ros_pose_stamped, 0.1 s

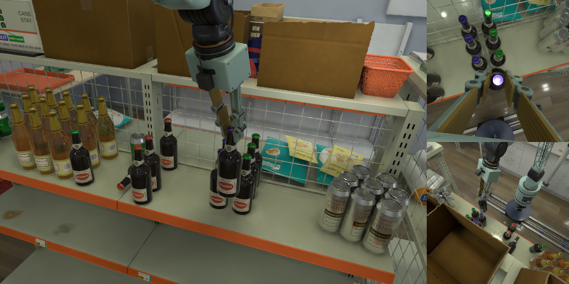R 538 -529 1307, 19 -28 -94, -81 -59 1, 29. Base. Camera -146 -315 1668, 85 -20 -49, -21 -98 4
pose: {position: {x: 0.5381, y: -0.5291, z: 1.3073}, orientation: {x: 0.880, y: -0.444, z: 0.148, w: 0.082}}
gripper: {position: 0.0286}
base: {forward: 0.0000, left: 0.0000, turn_left: 0.000}

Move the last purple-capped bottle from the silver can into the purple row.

pose: {position: {x: 0.5520, y: -0.5037, z: 1.2607}, orientation: {x: 0.882, y: -0.443, z: 0.145, w: 0.075}}
gripper: {position: 0.0014}
base: {forward: 0.0001, left: 0.0002, turn_left: 0.000}
